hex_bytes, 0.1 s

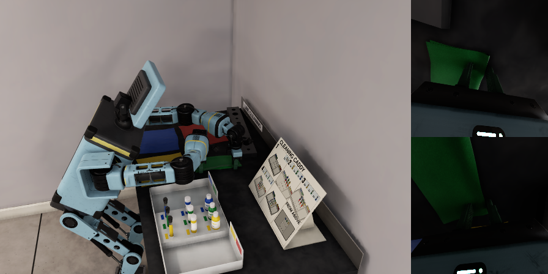R -48 1203 1629, -1 100 6, 16 6 -99, 31. L 133 1203 1659, -1 100 5, 17 5 -98, 31. Base. Camera 1216, -1 53 85, 100 2 0

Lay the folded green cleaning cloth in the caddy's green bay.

8037F57FF800800800C537FF8008007F880B7FFC0F800800800
